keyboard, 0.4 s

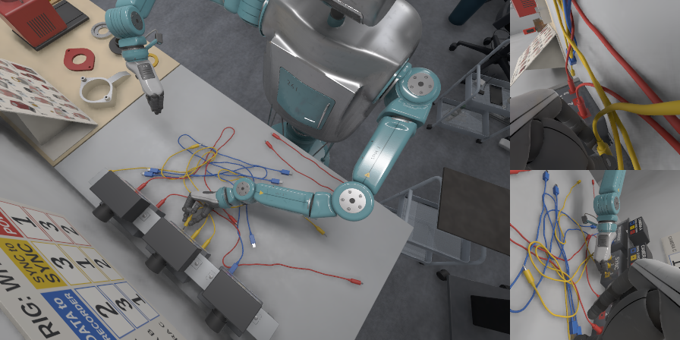R -285 630 454, -25 95 -17, 56 0 -83, 12, tips 15 28 124, 15 66 125, 6 44 74. L -180 774 134, -55 46 -70, 78 -2 -63, 0, tips 19 -36 124, 16 -56 126, 7 -46 63. Base. Camera 809, 4 93 37, 100 -4 0

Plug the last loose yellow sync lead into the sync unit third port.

L> d3 f1 w5 j1 x1 thumb 0 -7 -5 index 2 7 -6
